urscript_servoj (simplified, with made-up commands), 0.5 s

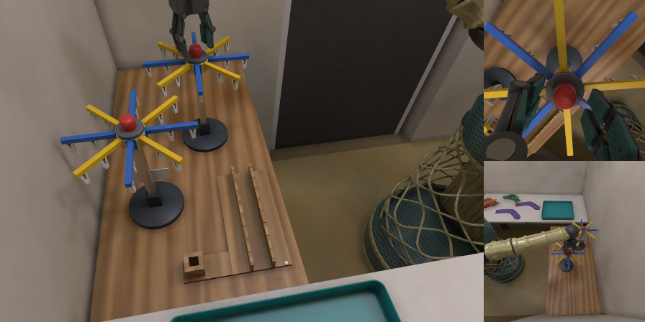R joints 133 36 35 67 132 83 90, 882 -445 1055, -1 1 -100, -98 -19 1, 60. Torso joints 503. Base. Camera 1056 314 1497, -24 -60 -76, -93 37 0
servoj([2.3182, 0.6302, 0.6085, 1.1615, 2.3024, 1.4535, 1.5646])
rq_move(118)
set_torso([0.503])
set_base([0.000, 0.000, 0.0000])

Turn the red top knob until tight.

servoj([2.4520, 0.6536, 0.6064, 1.2811, 2.3082, 1.5065, 1.6371])
set_base([0.000, 0.000, -0.0002])
